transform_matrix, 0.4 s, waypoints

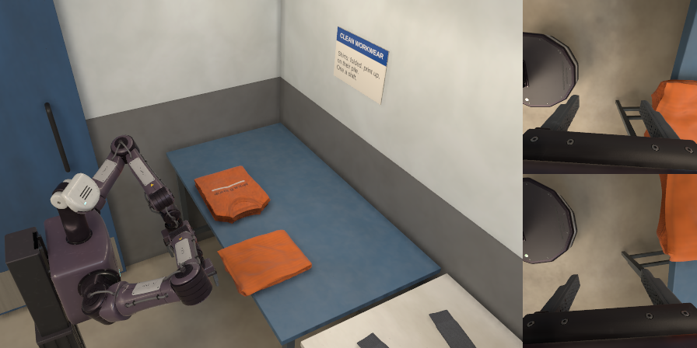R 408 -102 911, 14 0 -99, 99 0 14, 89. L 401 129 912, 14 1 -99, 99 0 14, 88. Base. Camera 131 -1210 2237, 34 73 -58, 90 -43 -1
right matrix: -0.002 0.991 0.137 0.408 1.000 0.001 0.004 -0.102 0.004 0.137 -0.991 0.911; gripper: 0.089
left matrix: 0.002 0.990 0.139 0.401 1.000 -0.002 0.005 0.129 0.005 0.139 -0.990 0.912; gripper: 0.088
base: 0.000 0.000 0.000

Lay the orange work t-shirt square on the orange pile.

right matrix: -0.113 0.853 0.510 0.430 0.984 0.024 0.178 -0.107 0.140 0.522 -0.842 0.861
left matrix: 0.094 0.851 0.517 0.425 0.986 -0.007 -0.168 0.113 -0.139 0.525 -0.840 0.861; gripper: 0.089
